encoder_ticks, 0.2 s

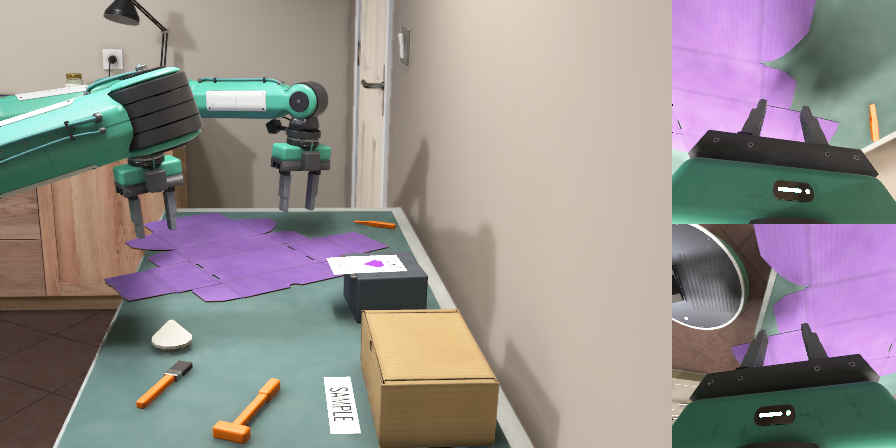R joints 109 13 -99 109 100 -78 166, 469 51 81, 9 3 -100, 95 30 9, 50. L joints 96 16 -92 51 99 -97 -38, 756 138 81, -9 -2 -100, 95 28 -9, 50. Torso joints 468. Base. Camera 359 -1394 518, 29 91 -29, 96 -29 2
3284,2195,917,3284,3190,1156,3941,50,3141,2229,999,2633,3171,947,1620,50,468,0,0,2048

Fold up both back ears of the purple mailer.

3245,2189,878,3293,3136,1192,3960,50,3112,2233,970,2645,3172,996,1622,50,468,0,0,2048
